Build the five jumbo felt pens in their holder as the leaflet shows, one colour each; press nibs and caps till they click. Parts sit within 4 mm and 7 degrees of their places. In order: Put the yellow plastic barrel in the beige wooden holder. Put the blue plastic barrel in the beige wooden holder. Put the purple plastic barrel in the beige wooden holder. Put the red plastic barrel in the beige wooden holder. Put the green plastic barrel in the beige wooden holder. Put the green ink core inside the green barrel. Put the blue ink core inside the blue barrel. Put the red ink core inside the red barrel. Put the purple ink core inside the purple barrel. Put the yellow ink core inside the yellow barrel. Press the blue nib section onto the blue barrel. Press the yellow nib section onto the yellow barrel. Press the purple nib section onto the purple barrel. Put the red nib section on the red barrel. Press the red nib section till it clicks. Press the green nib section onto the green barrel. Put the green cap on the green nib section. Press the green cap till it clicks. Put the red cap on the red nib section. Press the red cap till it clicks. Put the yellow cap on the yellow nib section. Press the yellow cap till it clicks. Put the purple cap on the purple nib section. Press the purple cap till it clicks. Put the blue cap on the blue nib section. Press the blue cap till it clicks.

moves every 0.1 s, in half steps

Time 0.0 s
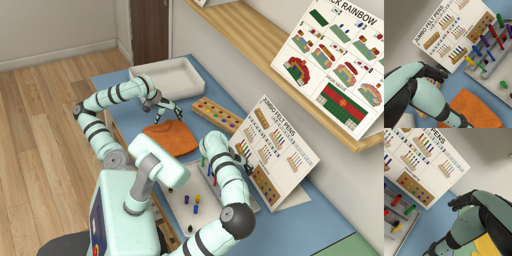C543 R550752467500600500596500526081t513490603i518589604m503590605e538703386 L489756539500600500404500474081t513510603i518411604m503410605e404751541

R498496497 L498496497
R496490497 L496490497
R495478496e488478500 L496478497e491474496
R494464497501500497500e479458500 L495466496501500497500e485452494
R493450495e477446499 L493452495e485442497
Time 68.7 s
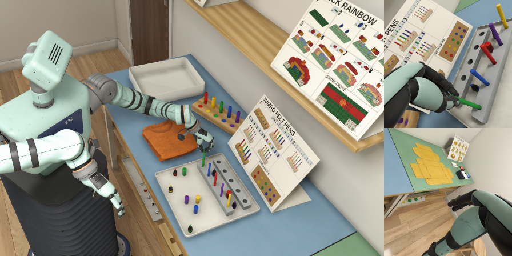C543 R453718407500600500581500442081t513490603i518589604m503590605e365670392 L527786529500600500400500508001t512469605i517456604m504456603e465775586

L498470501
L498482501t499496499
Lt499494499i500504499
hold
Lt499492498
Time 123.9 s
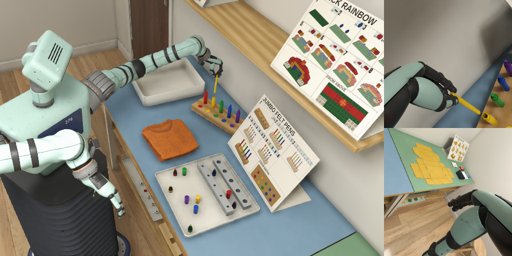C543 R453718407500600500581500442081t513490603i518589604m503590605e365670392 L542760629510599494407508465000t512466604i518450606m504458602e448747616

hold
L496496497
hold
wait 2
L496508497
L495522496
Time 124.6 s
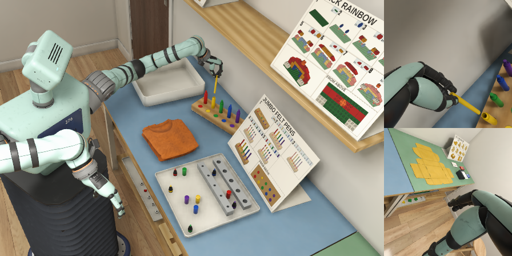C543 R453718407500600500581500442081t513490603i518589604m503590605e365670392 L542761629510599494407508465000t512466604i518450606m504458602e448748616

L495526496e498524492
L496522497
L496516497
L496512497
hold
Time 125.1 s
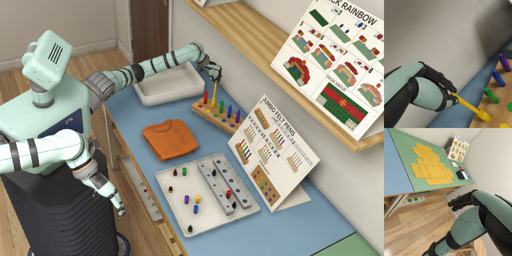C543 R453718407500600500581500442081t513490603i518589604m503590605e365670392 L542768628510599494407508465000t512466604i518450606m504458602e447752614

hold
L498496501
hold
L497498499
L496510500
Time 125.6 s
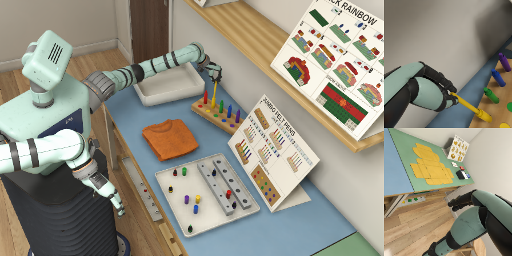C543 R453718407500600500581500442081t513490603i518589604m503590605e365670392 L542768628510599494407508465000t512466604i518450606m504458602e447752614

L496526500
L497540499
L497552499
L496556500
L496554500
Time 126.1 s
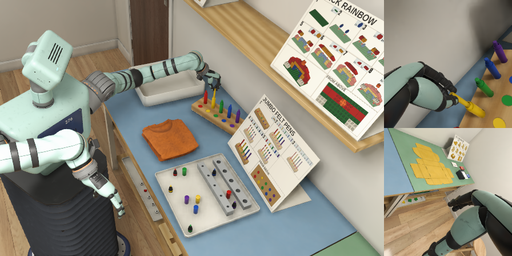C543 R453718407500600500581500442081t513490603i518589604m503590605e365670392 L541781628510599494407508465000t512466604i518450606m504458602e445759612

L496544500
L496532500
L497516499
hold
L497496499
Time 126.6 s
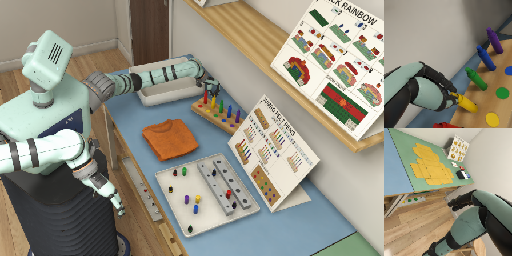C543 R453718407500600500581500442081t513490603i518589604m503590605e365670392 L541790628510599494407508465000t512466604i518450606m504458602e444762610

hold
Lt500501500i500503499m500499500
Lt500501500i500501500m500499500
Li500499500
L497496499i500498500m500499500
Lt500501500i500498500m500498500
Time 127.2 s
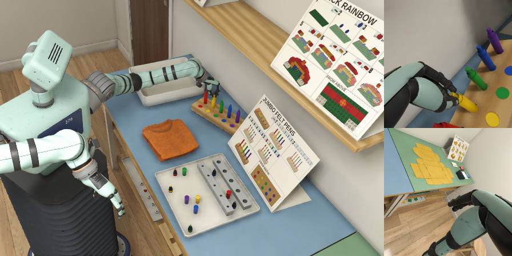C543 R453718407500600500581500442081t513490603i518589604m503590605e365670392 L541790628510599494407508465002t511468604i518449606m504458602e444762610

Lt500502500i500497500m500497501
Lt500507500i500495499m500492501
Lt501512500i500490499m500486502
Lt501512500i499492499m500486502
Li499495500m500490502
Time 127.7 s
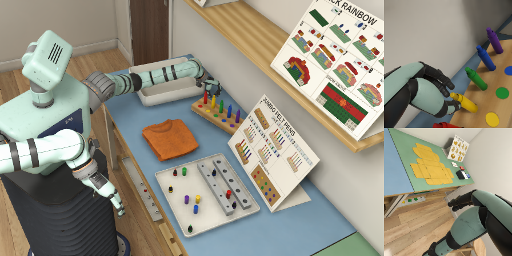C543 R453718407500600500581500442081t513490603i518589604m503590605e365670392 L541790628510599494407508465023t512477604i518440605m504445604e444762610

Li500499500
Lm500498501
hold
Lm500499500
L497492499
L497478499
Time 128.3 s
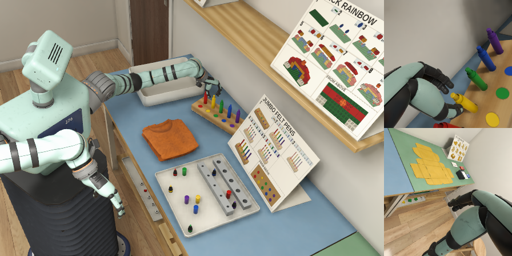C543 R453718407500600500581500442081t513490603i518589604m503590605e365670392 L541789628510599494407508465030t512482604i518439605m503439605e444762610

L497464495
L496460477500506500500
L495468457503516501500
L494484432503522501500
L495500409501524502500
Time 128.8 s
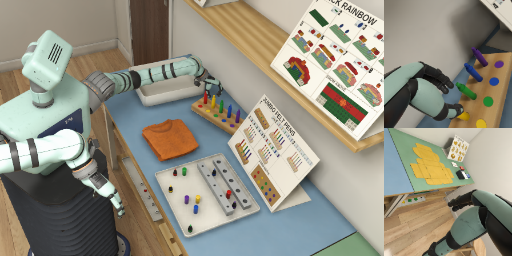C543 R453718407500600500581500442081t513490603i518589604m503590605e365670392 L541782619510599495404508475030t512482604i518439605m503439605e443760612

L496508397501524502500
L497512399500526500500e506520485
L497508424500530500500e508514489
L497504449501534502500e509504495
L495506450501536502500
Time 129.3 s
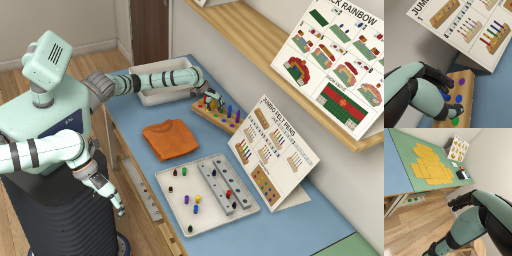C543 R453718407500600500581500442081t513490603i518589604m503590605e365670392 L540786595506600495400507505030t512482604i518439605m503439605e444763610

L496508438501536502500
L497512424503534501500
L496514415503534501500
L494514412501536502500
L493514410501536502500
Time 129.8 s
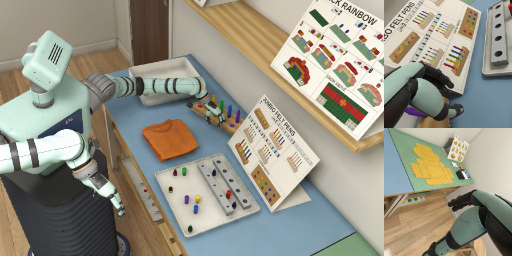C543 R453718407500600500581500442081t513490603i518589604m503590605e365670392 L540790572504600496408505538030t512482604i518439605m503439605e449764607

L494514412503534501500e531514474
L496514411503534501500e534516470
L496514411501534502500e535512469
L496512411501534502500
L495512409501534502500
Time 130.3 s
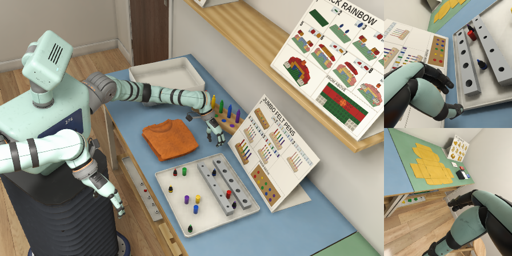C543 R453718407500600500581500442081t513490603i518589604m503590605e365670392 L539795550501600498423502564030t512482604i518439605m503439605e458767599

L494512414500534500500
L495510429502536499500
L497508445503534501500
L497510449501524502500
L495514450500516500500e518516463
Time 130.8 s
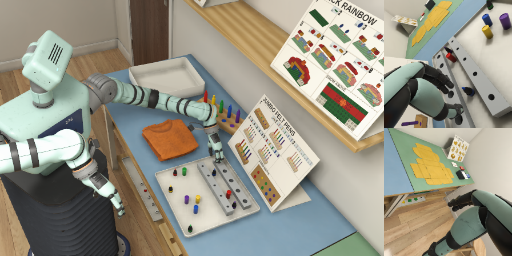C543 R453718407500600500581500442081t513490603i518589604m503590605e365670392 L538800529500600500447500585030t512482604i518439605m503439605e467768590

L497518461
L497522474500502500500
L497512486
hold
hold
hold
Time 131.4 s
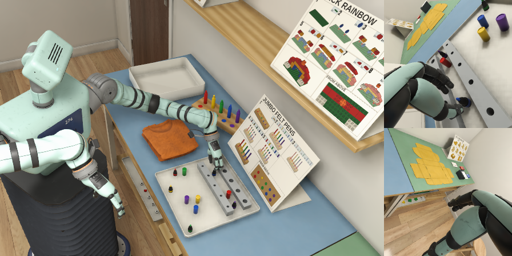C543 R453718407500600500581500442081t513490603i518589604m503590605e365670392 L538803524500600500449500586030t512482604i518439605m503439605e469772585

hold
L503508501
L507518501
L506526499
L502530499
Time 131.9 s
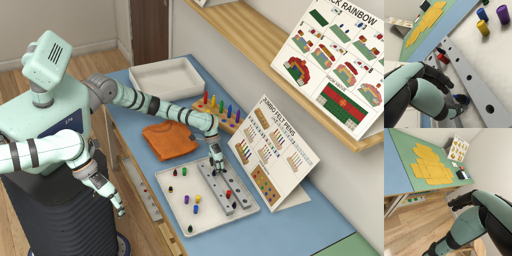C543 R453718407500600500581500442081t513490603i518589604m503590605e365670392 L540808524500600500449500586030t512482604i518439605m503439605e468773583

L500528500
L497524499
L497512499
hold
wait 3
L497496499t501494500i500504500m500505500
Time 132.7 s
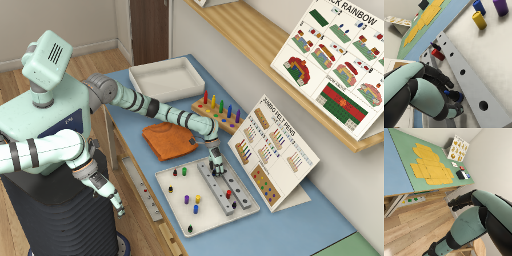C543 R453718407500600500581500442081t513490603i518589604m503590605e365670392 L540813524500600500449500586030t512481604i518439605m503439605e467775582

Lt500494501i501504501m499504501
Lt500494501i501504501m499504501
Lt501493501i500504501m500504501
Lt501492499i500504500m500505500
Lt501492499i499504500m501505499
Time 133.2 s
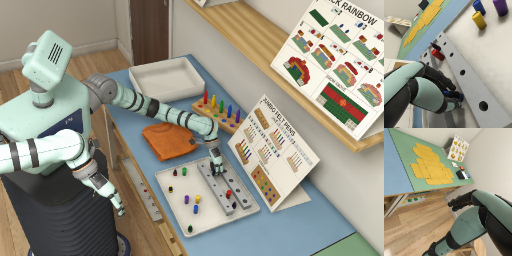C543 R453718407500600500581500442081t513490603i518589604m503590605e365670392 L540813524500600500449500586015t513472605i519445606m503446606e467775582

Li500504500m500506499
Lt500496500i499504500m500506499
Lt500493499m500506499
Lt500490497i499505499m501506498
Lt500491497i500507498m501507497
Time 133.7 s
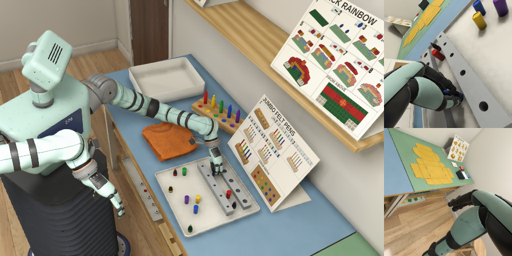C543 R453718407500600500581500442081t513490603i518589604m503590605e365670392 L540813524500600500449500586007t514469605i518447607m503451606e467775582

Lt499492497
Lt498492497
hold
L498488501
L498472501
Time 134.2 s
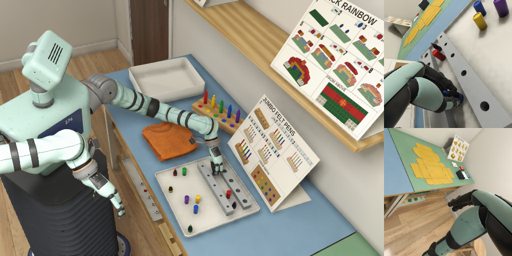C543 R453718407500600500581500442081t513490603i518589604m503590605e365670392 L540812524500600500449500586007t511470605i519449606m503451606e467775582

L497460499
L497456499
L497466499
L497482499
hold
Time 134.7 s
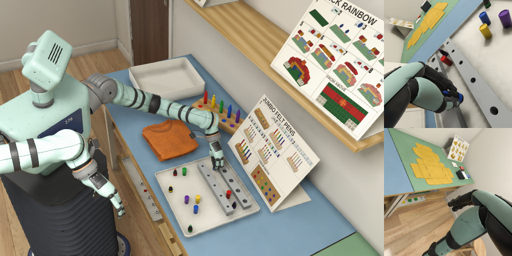C543 R453718407500600500581500442081t513490603i518589604m503590605e365670392 L540804524500600500449500586007t511470605i519449606m503451606e469771584

hold
hold
L499486507e502502499
L501474518500498500500
L503476530499488498500
L507480542499478498500
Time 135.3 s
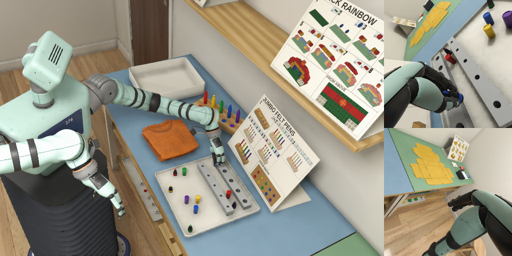C543 R453718407500600500581500442081t513490603i518589604m503590605e365670392 L541801528501600500446500584007t511470605i519449606m503451606e469770587

L511478558499470498500
L514476570501468497500
L516476574501468497500
L516474574501466497500e484488525
L514474575501466497500e484490520
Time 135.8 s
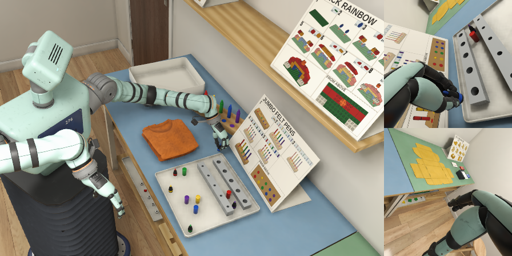C543 R453718407500600500581500442081t513490603i518589604m503590605e365670392 L545795547502600500423502564007t511470605i519449606m503451606e464767595

L514474575503468496500e487488521
L516472574503468496500e490486519
L516474574501468497500
L516474574501468497500
L516472574503466496500
